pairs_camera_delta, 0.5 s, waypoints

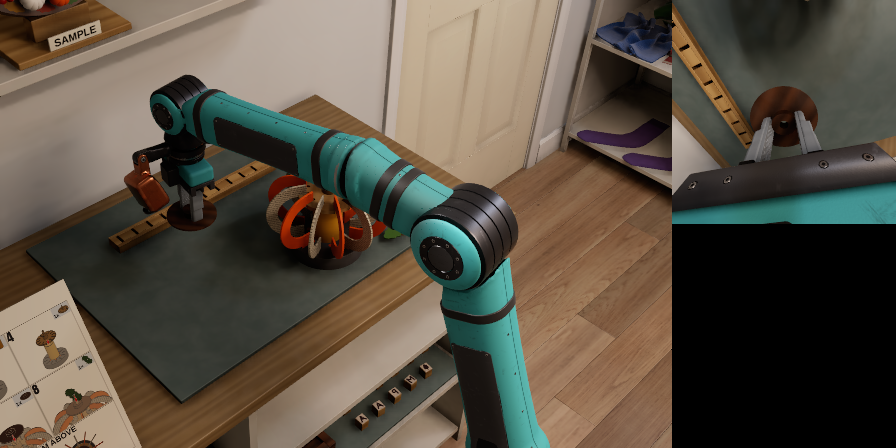R -266 -29 1603, -4 76 65, 58 55 -60, 31. Base. Camera 1176, 3 -76 -65

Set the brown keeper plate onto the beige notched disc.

position x=+171 y=-77 z=-18 rotation rx=-0.9 ry=+26.8 rz=+22.4 grip=-30 | base forward=+0 left=+0 turn_left=+0.0
